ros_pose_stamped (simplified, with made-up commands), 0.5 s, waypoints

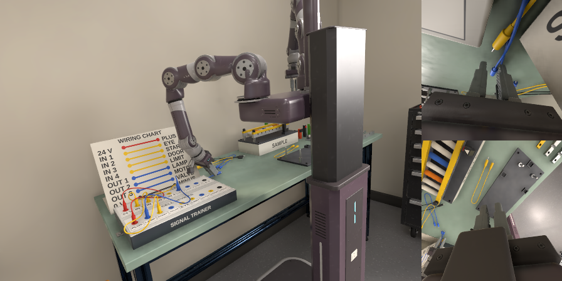R 300 -398 1180, 1 0 -100, -70 -71 0, 13. L 347 209 849, 8 -56 -82, 99 14 0, 21. Base. Camera -532 777 1240, 82 -54 -22, -57 -82 -12
right_pose: {position: {x: 0.3000, y: -0.3978, z: 1.1797}, orientation: {x: -0.925, y: 0.380, z: -0.004, w: 0.001}}
right_gripper: {position: 0.0130}
left_pose: {position: {x: 0.3474, y: 0.2087, z: 0.8490}, orientation: {x: 0.628, y: 0.720, z: -0.194, w: 0.224}}
left_gripper: {position: 0.0206}
base: {forward: 0.0000, left: 0.0000, turn_left: 0.000}

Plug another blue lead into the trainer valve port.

right_pose: {position: {x: 0.3000, y: -0.3989, z: 1.1792}, orientation: {x: -0.925, y: 0.379, z: -0.004, w: -0.001}}
left_pose: {position: {x: 0.3503, y: 0.2085, z: 0.8393}, orientation: {x: 0.627, y: 0.721, z: -0.192, w: 0.222}}
left_gripper: {position: 0.0426}
base: {forward: 0.0001, left: -0.0001, turn_left: 0.000}
